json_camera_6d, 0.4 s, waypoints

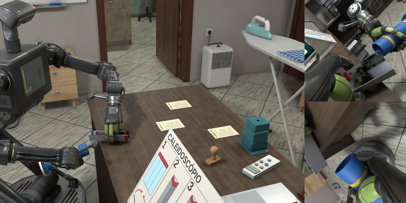R -342 207 1416, -42 -37 83, 27 82 50, 14, tips 16 33 122, 21 62 123, 4 61 122, -12 59 119, -28 72 109. L -182 157 1450, 1 96 29, -1 -29 96, 41, tips 15 -17 124, 24 -72 125, 6 -73 125, -10 -41 61, -22 -40 55. Base. Camera 796, 0 -90 -44
{"right": {"position": [-0.342, 0.207, 1.416], "rotation": [0.867, -0.436, 0.240, 0.273, 0.820, 0.503], "gripper": 0.014, "thumb": [0.016, 0.033, 0.122], "index": [0.021, 0.062, 0.123], "middle": [0.004, 0.061, 0.122], "ring": [-0.012, 0.059, 0.119], "little": [-0.028, 0.072, 0.109]}, "left": {"position": [-0.182, 0.157, 1.450], "rotation": [-1.000, 0.017, -0.005, -0.010, -0.291, 0.957], "gripper": 0.041, "thumb": [0.015, -0.017, 0.124], "index": [0.024, -0.072, 0.125], "middle": [0.006, -0.073, 0.125], "ring": [-0.010, -0.041, 0.061], "little": [-0.022, -0.040, 0.055]}, "base": [0.000, 0.000, 0.000]}

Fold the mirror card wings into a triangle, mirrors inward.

{"right": {"position": [-0.342, 0.207, 1.416], "rotation": [0.868, -0.433, 0.243, 0.270, 0.823, 0.501], "gripper": 0.000, "thumb": [0.019, 0.052, 0.115], "index": [0.020, 0.051, 0.120], "middle": [0.004, 0.061, 0.122], "ring": [-0.012, 0.056, 0.118], "little": [-0.027, 0.069, 0.109]}, "left": {"position": [-0.182, 0.155, 1.456], "rotation": [-1.000, 0.017, -0.006, -0.010, -0.291, 0.957], "gripper": 0.023, "thumb": [0.015, -0.021, 0.124], "index": [0.024, -0.070, 0.125], "middle": [0.006, -0.070, 0.125], "ring": [-0.010, -0.041, 0.061], "little": [-0.021, -0.040, 0.055]}, "base": [0.000, 0.000, 0.000]}
